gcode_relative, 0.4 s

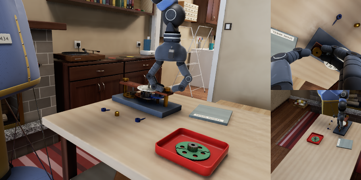R 847 -78 86, 0 0 -100, -100 5 0, 27, tips 0 -25 158, 15 25 160, -15 24 160. Camera 845 -823 278, -15 95 -26, 98 17 4

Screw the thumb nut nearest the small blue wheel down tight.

G91 G1 X-1.2 Y1.8 Z0.0 A-0.4 B-0.1 C44.6 S27.4
